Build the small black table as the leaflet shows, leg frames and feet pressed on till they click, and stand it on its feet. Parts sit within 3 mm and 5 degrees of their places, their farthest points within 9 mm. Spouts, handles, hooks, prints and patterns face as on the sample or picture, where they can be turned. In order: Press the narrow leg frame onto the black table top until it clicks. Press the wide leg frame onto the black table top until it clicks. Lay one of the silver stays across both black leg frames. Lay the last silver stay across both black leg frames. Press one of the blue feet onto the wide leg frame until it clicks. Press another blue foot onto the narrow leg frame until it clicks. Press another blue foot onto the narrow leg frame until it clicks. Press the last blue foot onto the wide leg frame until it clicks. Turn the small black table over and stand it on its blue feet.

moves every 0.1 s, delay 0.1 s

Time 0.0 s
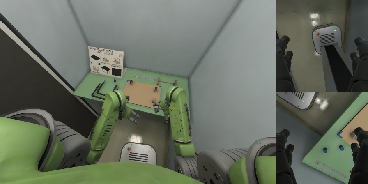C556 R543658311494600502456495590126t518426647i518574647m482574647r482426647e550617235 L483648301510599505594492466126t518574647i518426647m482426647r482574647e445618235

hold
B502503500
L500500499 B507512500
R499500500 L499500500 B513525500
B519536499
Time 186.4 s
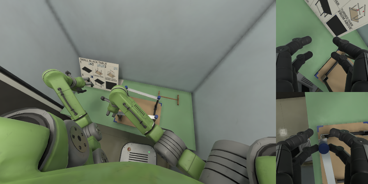C556 R458651313468594510531500595032t519476646i518524646m482519645r482486643e532609255 L408632352502587550582470548041t519529647i518471647m482472647r482529647e441624268

R501505498
hold
hold
hold
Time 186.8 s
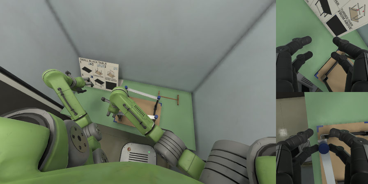C556 R457653313468594510531500595032t519476646i518524646m482519645r482487643e532610254 L408632352502587550582470548041t519529647i518471647m482472647r482529647e440624268

R501502498
R501505498
R501510498
R500514498
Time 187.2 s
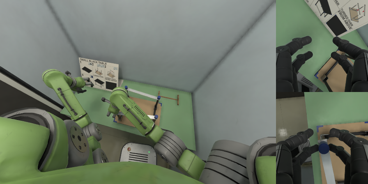C556 R457654313468594510531500595032t519476646i518524646m482519645r482487643e532610254 L408632352502587550582470548041t519529647i518471647m482472647r482529647e440624268

R500516498
R501519498499500499500
R502520498
R502519499
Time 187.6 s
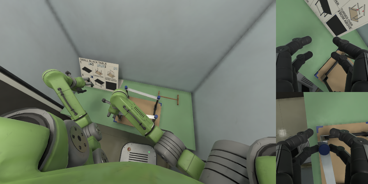C556 R457657314468594511531499595032t519476646i518524646m482520644r482488641e532612255 L408632353502586550582470548041t519529647i518471647m482472647r482529647e440624269

R502519499
hold
hold
R502513499m500487497r500510498 L500494501t500502500i500498500m500497500r500502500
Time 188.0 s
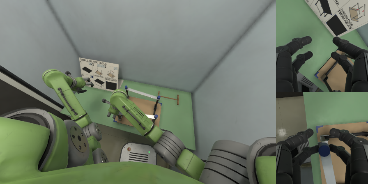C556 R457658314468594511531499595032t519476646i518524646m482520643r482488640e532612255 L408632353502586550582470548041t519529647i518471647m482472647r482529647e440624269

R502509499m500495500r500504500 L500487501t500508500i500492500m500492500r500508500
R502503499m500500501r500500501e502505499 L500479501m500492500
R502496499499500501500t500498500i500502500m500501500r500499500e501506500 L500474501
R502492499t500497500i500503500m500501500r500499500 L501476500
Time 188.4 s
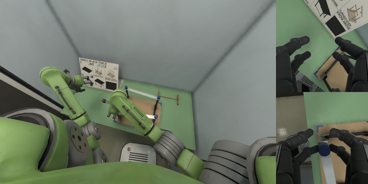C556 R457658313469595510531500595032t519476646i518524646m482522644r482488640e532612255 L408628353502586550582470548053t519535647i518466647m482466647r482534647e440621270

R502491499t500497500i500504500m500501499r500499499 L502482498
R502487498t500494500i500506500m500505500r500493501 L502489497
R501481499t500490500i500510500m500512502r500481504e498498503
R501471503i500509500m500512502r500479505e494497507
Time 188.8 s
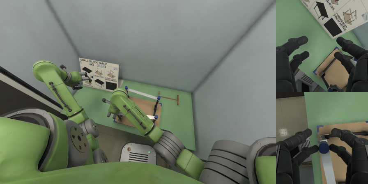C556 R458655313468594510531500595040t519472647i518528646m482524644r482484641e532613254 L408621352502587550582470548057t519536647i518464647m482464647r482536647e439616271

R501462508m500509502r500485504e490493512
R502454515e487487518
R504452521e486482522
R504452525m500501500e486475524
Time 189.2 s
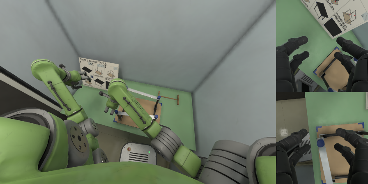C556 R458639317468594510531500595057t519463647i518536646m482535646r482464646e529609259 L408619352502586550582470548057t519536647i518464647m482464647r482536647e438615272

R504457524m500501500
R504469517
R503481510
R502490504
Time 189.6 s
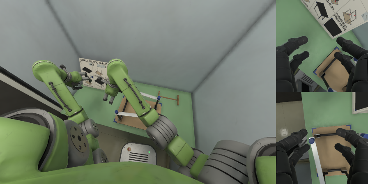C556 R459623326468594510531501595057t519463647i518536646m482536646r482464646e524599268 L408621352502587550582470548057t519536647i518464647m482464647r482536647e439616271

hold
Rr500499500
hold
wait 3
L502499499
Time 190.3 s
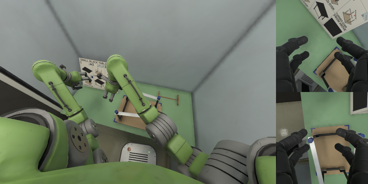C556 R459621328468594510531500595057t519463647i518536646m482536646r482463646e524598269 L408621352502587550582470548057t519536647i518464647m482464647r482536647e439616271

hold
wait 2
B499502499
B495510497
B489522494
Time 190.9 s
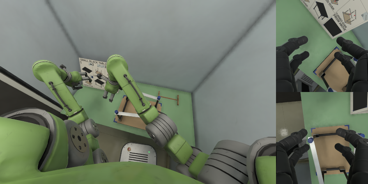C556 R459621328468594510531500595057t519463647i518536646m482536646r482463646e523598269 L408621352502587550582470548057t519536647i518464647m482464647r482536647e439616271

B483533492
B479542490
B476548488
B474552487
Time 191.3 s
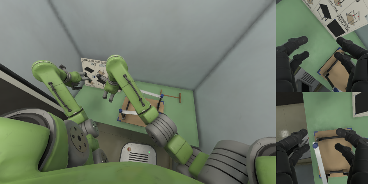C556 R458620327468594510531501595057t519463647i518536646m482536646r482463646e521598268 L407620352502587550582471548057t519537647i518464647m482464647r482536647e437616270

B474553487
B475551487
B478545488
B482537490
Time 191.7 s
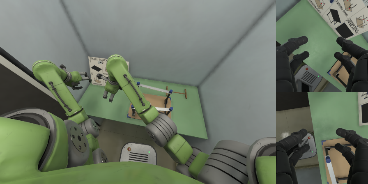C556 R460621328468594510531500595057t519463647i518536646m482536646r482463646e524598270 L409621353502586550582470548057t519537647i518464647m482464647r482536647e440616272

B486529493
B491518495
hold
hold
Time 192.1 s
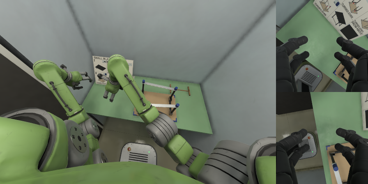C556 R461621328468594510531500595057t519463647i518536646m482536646r482463646e526598270 L410621353502586550582470548057t519537647i518464647m482464647r482536647e441616272

hold
hold
hold
hold
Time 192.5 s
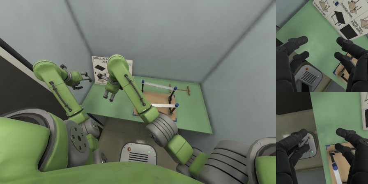C556 R459621328468594510531501595057t519463647i518536646m482536646r482463646e522598269 L408620352502587550582470548057t519537647i518464647m482464647r482536647e438616271

hold
hold
hold
hold
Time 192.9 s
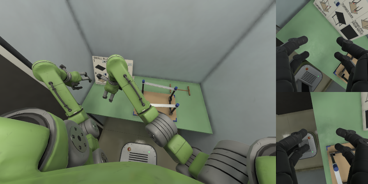C556 R460621328468594510531500595057t519463647i518536646m482536646r482463646e524598269 L409621352502586550582470548057t519537647i518464647m482464647r482536647e440616271

hold
R500501498 L500500499
R499504498e499504501 L499504498e499504501
R500508498e499509501 L500508498e500509500
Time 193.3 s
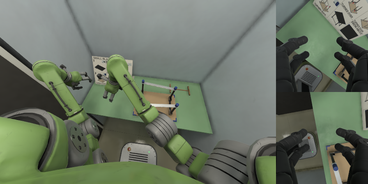C556 R459621328468594510531501595057t519463647i518536646m482536646r482463646e523598269 L408621352502587550582470548057t519537647i518464647m482464647r482536647e438616271

R501513499e500514501 L501513498e500514500
R502517499e500517501 L502517499e500518501
R502521499e500521500 L502521499e500521500
R501524499e500523500 L501523499e500523500
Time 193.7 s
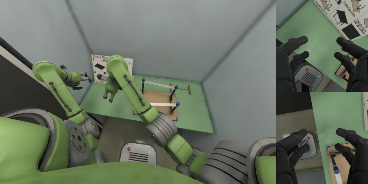C556 R459621328468594510531500595057t519463647i518536646m482536646r482463646e524598269 L408621352502587550582470548057t519537647i518464647m482464647r482536647e439617271

R501526499e500525500 L501525499e500525500
R501525498e500524500 L501524499e500525500
R501521498e500522500 L501521499e500522500
R501519499e499521501 L501520498e500521500
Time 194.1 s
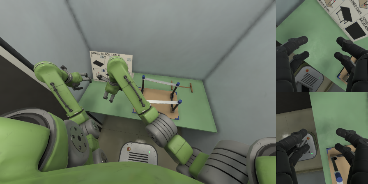C556 R459623328468594510531501595057t519463647i518536646m482536646r482463646e524599269 L408622352502587550582470548057t519537647i518464647m482464647r482536647e439617271

R501520499e499521501 L501520498e500521500
R501520499e499520501 L501519499e499521501
R501520499e500520500 L501520499e499521501
R501519499e499520501 L501520499e500521501
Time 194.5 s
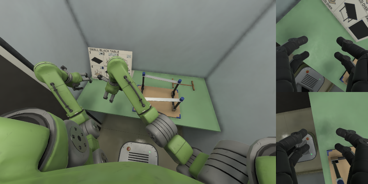C556 R459622328468594510531501595057t519463647i518536646m482536646r482463646e524599269 L408622352502586550582470548057t519537647i518464647m482464647r482536647e439617271

R501521499e499522501 L501521499e500521500
R501520499e499521501 L501519499e499520501
R501519498e499520500 L501518499e499520501
R501519498e500520500 L501519499e500521500
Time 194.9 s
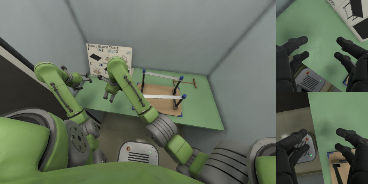C556 R459623328468594510531500595057t519463647i518536646m482536646r482463646e524599269 L408623352502587550582470548057t519537647i518464647m482464647r482536647e439617271

R500520499e499520501 L501520498e500521500
R500520499e499521501 L501521498e500521500
R501519499e500520501 L500519499e499520501
R501520499e500520500 L501519499e499520501
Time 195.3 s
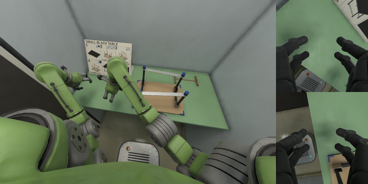C556 R459622328468594510531500595057t519463647i518536646m482536646r482463646e524599269 L408623352502587550582470548057t519537647i518464647m482464647r482536647e439617271

R501520499e500520500 L501519499e500520501
R501520499e500520500 L501520499e500520500
R501517499e499519501 L501517499e499519501
R501517499e499519501 L501517499e499519501
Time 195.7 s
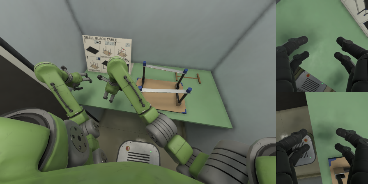C556 R459623328468594510531500595057t519463647i518536646m482536646r482463646e524599269 L408623352502587550582470548057t519537647i518464647m482464647r482536647e439618271

R501518499e500519500 L501518499e500519501
R501519499e500519500 L501518499e500519500
R501518499e500518500 L501517499e500518500
R501517499e500518500 L501517499e500518500
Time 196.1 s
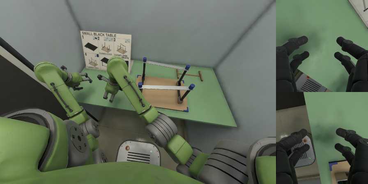C556 R459622328468594510531500595057t519463647i518536646m482536646r482463646e524599269 L408623352502587550582470548057t519537647i518464647m482464647r482536647e439618271

R501515499e499517501 L501516499e499517501
R501513499e499515501 L500513499e498516502
R501509499e498512502 L500508499e498512502
Re499506501
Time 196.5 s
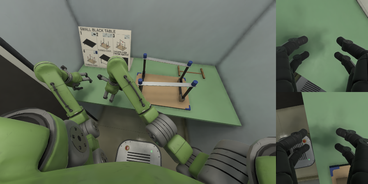C556 R459622328468594510531500595057t519463647i518536646m482536646r482463646e524599269 L408622352502586550582470548057t519537647i518464647m482464647r482536647e439617271

Re499502501 L501500499e500502501
hold
hold
R500500499
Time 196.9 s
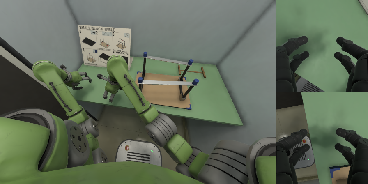C556 R459621328468594510531500595057t519463647i518536646m482536646r482463646e523598270 L408621352502586550582470548057t519537647i518464647m482464647r482536647e439617272

hold
R501496501500500501500 L503500500501501500500
R502489504501500502500 L506500501502503499500
R505477510502500505500e500498503 L512500503505506498500e504501494
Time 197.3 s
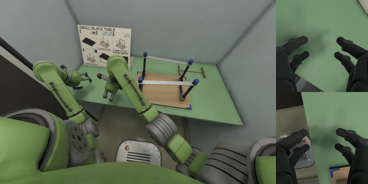C556 R459620328467594510531501595057t519463647i518536646m482536646r482463646e523598270 L409621353503586551583470547057t519537647i518464647m482464647r482536647e439617271

R509466515503500507500e503493512 L519500506507510498500e505504492
R517459519503501509500 L525500507509513497500
R524456521503501510500e511487515 L528500508511515496500e502506495
R531458522504500510500 L529499507512516496500
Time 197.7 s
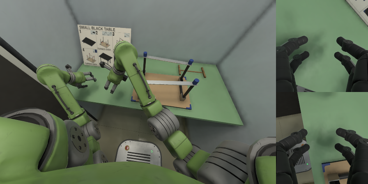C556 R464605336457589514531500595057t519463647i518536646m482536646r482463646e525594274 L418621356515580558587462530057t519537647i518464647m482464647r482536647e440619269

R536461522504500510500e518493516 L530499505512516496500e503505495
R540464521504501510500 L531498504512516495500
R543468520504501510500 L532498503512516495500
R546472519503500510500 L531497502512516496500
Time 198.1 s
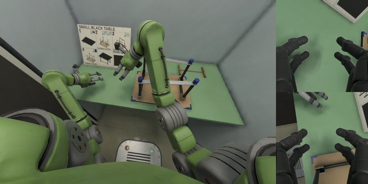C556 R479588345445581519532499595057t519463647i518536646m482536646r482463646e533590280 L431620358534568565589454502057t519537647i518464647m482464647r482536647e443621265

R549475518503500510500 L531497501512516496500
R551478518504501510500 L530497499512516496500
R551481517504501510500 L530497497511516495500
R553484516504501510500 L530496496511516495500
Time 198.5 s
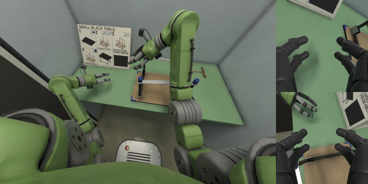C556 R500577354433571523533500595057t519463647i518536646m482536646r482463646e545586283 L444618359553554566583451473057t519537647i518464647m482464647r482536647e445625262

R555487515504501510500 L529496495512516496500
R555491514504500510500 L529496494512516496500
R555494513504500510500 L528497493511516496500
R557498512504501510500 L527497492511516495500
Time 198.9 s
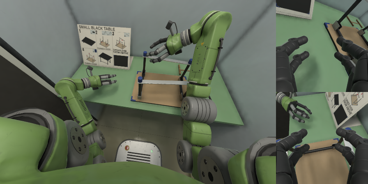C556 R522572360424558527533499594057t519463647i518536646m482536646r482463646e558584285 L457616357571539559570453447057t519537647i518464647m482463647r482536647e446627260

R556502511503501510500 L526497490512516495500
R556506509503501510500 L526497489512516496500
R555511507504501510500 L525498488511516496500
R554516505504501510500 L524499487511516496500
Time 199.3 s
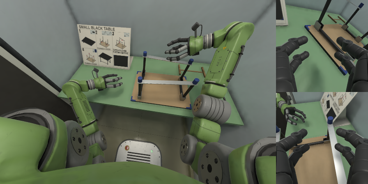C556 R546573365416545531534500594057t519463647i518536646m482536646r482463646e571584285 L469615352585525546553460425057t519537647i518463647m482463647r482536647e447629260

R554520504504501510500 L522500485511516495500
R551525502504501510500 L521500485511516496500
R548531500504501510500 L520501484511517496500
R544536497504500510500 L518501484512517496500
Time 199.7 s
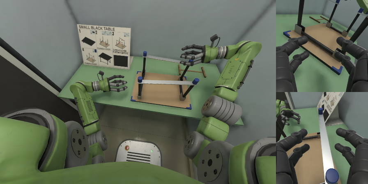C556 R569582367411529534535499594057t519463647i518536646m482536646r482463646e582587285 L478615346595514528531471409057t519537647i518463647m482463647r482536647e447631260

R540539495503500510500 L517502483512516495500
R535543492503501510500 L516503482511516496500
R531546490504501510500 L514505482511516496500
R526547490503501509500 L511506483511515496500
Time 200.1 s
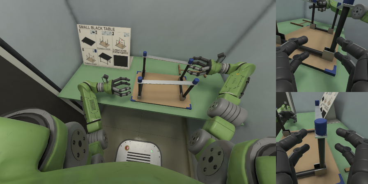C556 R585599364407513535536500593057t519463647i518536646m482536646r482463646e591592284 L486616338600505506507486401057t519537647i518463647m482463647r482536647e447631263

R521545490503501508500 L509506484510514497500
R514536491502500506500 L506505488507510498500
R508523493501500504500 L503503492504507498500
R502510496501500502500 L501501495502504499500
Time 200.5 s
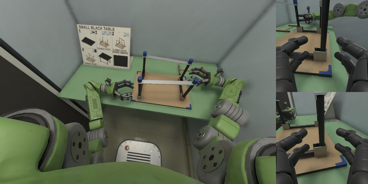C556 R594616361407501536536500593057t519463647i518536646m482536646r482463646e598597285 L489618332599501489489499401057t519537647i518463647m482463647r482536647e447632265

R499503498
R499499499
hold
hold
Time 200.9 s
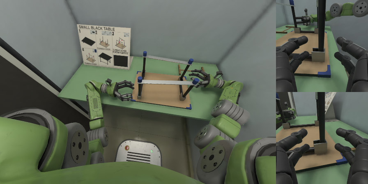C556 R594618360407500536536500593057t519463647i518536646m482536646r482463646e600598285 L490618331599500487487500401057t519537647i518463647m482463647r482536647e447632266

hold
R498499499 L499500499
R497498499 L497500499
R497498499
hold
L499500499
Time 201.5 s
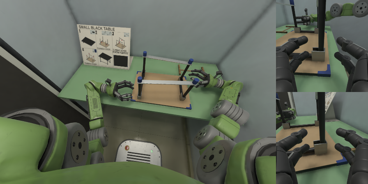C556 R594618360407500536536500593057t519463647i518536646m482536646r482463646e599598285 L489618331599500487487500401057t519537647i518463647m482463647r482536647e447632266

hold
Rt500502500i500498500m500498500r500502500 Lt500498500i500502500m500502500r500498500
R496499501t500505500i500495500m500495500r500505500 L503499499t500495500i500505500m500505500r500495500
R491499503e494508500 L508499499t500495500
R485499505t500505500i500495500m500495500r500505500e489515499 L513499499t500495500i500505500m500505500r500495500e501502500
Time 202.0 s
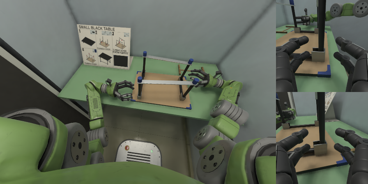C556 R593618361407500536536500593052t519466647i518534646m482534647r482466646e599598285 L490618331599500487487500401051t519533647i518466647m482466647r482534647e447632266

R481499507t500505500i500495500m500495500r500504500e487514499 L518499498t500495500i500505500m500505500r500495500e504499496
R482498507t500505500i500495500m500495500r500505500e488509500 L518499497t500495500i500505500m500506500r500495500e504499495
R484499505t500505500i500495500m500495500r500504500 L515499497t500495500i500505500m500506500r500495500
R487499503t500505500i500495500m500495500r500504500 L511500498t500495500i500505500m500506500r500495500
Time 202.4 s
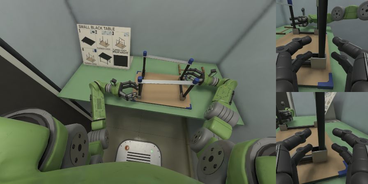C556 R586617364407500536536500593040t519472647i518528646m482528647r482471646e594603285 L498617330599500487487500401040t519527647i518472647m482472647r482528647e449631264

R490499502t500505500i500495500m500495500r500504500 L509500498t500495500i500505500m500506500r500495500
R493499502t500505500i500495500m500495500r500504500 L506500498t500495500i500505500m500506500r500495500
R496499501t500505500i500496500m500495500r500504500 L503499498t500495500i500505500m500506500r500495500
Rt500505500i500496500m500495500r500504500 Lt500495500i500505500m500506500r500495500
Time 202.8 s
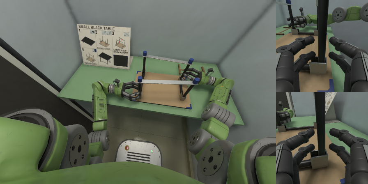C556 R582617366407500536536500593028t519479647i518522646m482522647r482476646e591604285 L501618330599500487487500401028t519521647i518477647m482479647r482522647e450632263

R498499499t500505500i500496500m500495500r500504500 Lt500495500i500505500m500506500r500495500
Rt500505500i500496500m500495500r500504500 Lt500495500i500505500m500506500r500494500
R499499499t500505500i500496500m500495500r500504500 Lt500495500i500505500m500506500r500494500
Rt499500500i500496500m500495500r500504500 Lt500495500i500505500m500501499r500494500
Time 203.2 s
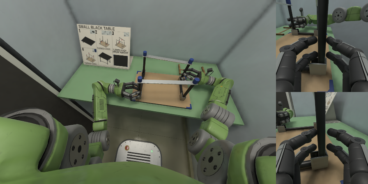C556 R582617366407500536536500593018t519484647i518518646m482517647r482480646e591605285 L501617330599500487487500401016t519515647i518483647m482484647r482516647e450632263

Rt500499499i500496500m500495500r500504500 Lt500500499i500502500r500497500
Ri500496500m500499500r500504500 L500500500t500490495i500514494m500517493r500487494
Ri500495500r500504500 Lt500480490i500527486m500531485r500473486
Ri500499500m500498499r500501500 Lt500472485i500537477m500539476r500463476
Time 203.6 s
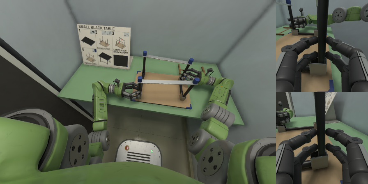C556 R582617366407500536536500593015t519483646i518514647m482514647r482484647e591605285 L502617330599500487487500401012t519514646i518486646m482486647r482514647e450632263

Rt500509497i500487494m500484494r500513495 Li500535479m500538477
Rt500519492i500473485m500471485r500527486 Lr500464477
Rt500526487i500464477m500463476r500537478 Lm500537478
Ri500466479m500464477
Rt500524487r500535479
hold
R500497499 L499498499
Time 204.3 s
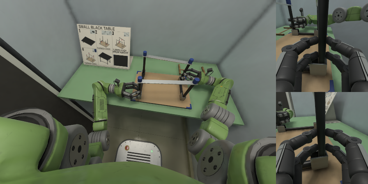C556 R582617366407500536536500593010t519486645i518512646m482512646r482486646e591605285 L502617330599500487487500401010t519513646i518487646m482487646r482513646e450632263

R500494499 L498495499
R499486499503500499500 L497491500503500499500
R497476500507500499500 L496488500506500499500
R494467500511499498500 L494487501511501498500
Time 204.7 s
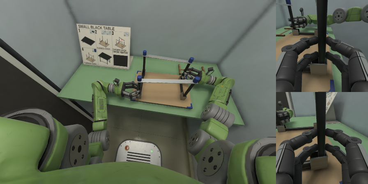C556 R581615365407500536536498593010t519486645i518512646m482511646r482485646e590604284 L501616330599500487487502401010t519513646i518486646m482487646r482514646e450632262

R492461500515498498500 L493489502516501498500
R490459501519497497500 L491490504518501497500
R489460501520497497500 L490492506519501497500
R488462500520498497500 L490494508520501498500
